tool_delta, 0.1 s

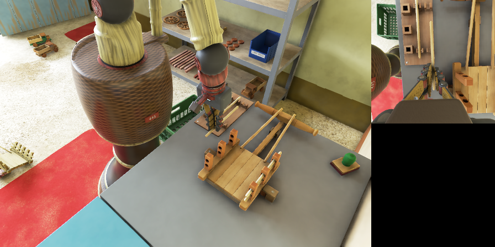R 102 620 612, 13 98 13, 76 -1 -65, 6. Base. Camera 689, 0 71 71, 100 0 0

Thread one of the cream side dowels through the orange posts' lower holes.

R442503488500499500494 B500500500
